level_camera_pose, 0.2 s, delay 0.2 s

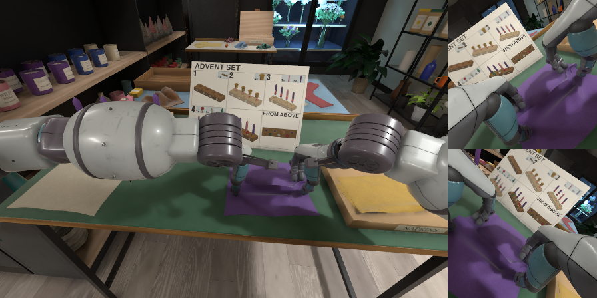R 226 425 402, 0 100 1, -11 -1 99, 32, tips 21 32 153, 30 84 155, 6 84 155. L 41 426 403, 0 100 0, -24 0 -97, 43, tips 21 -26 153, 30 -90 154, 6 -90 154. Base. Head 4 37. Camera 446, 0 60 80, 100 0 0
R556606351500600501489499599032t500500500i500500500m500500500 L510607351500600500476500403043t500500500i500500500m500500500 B500500500 E500500

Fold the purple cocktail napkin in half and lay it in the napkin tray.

R556607352500600501489499599019t501511498i500493498m500496499 L510607352500600500476500403013t502477495i500514497m500508498
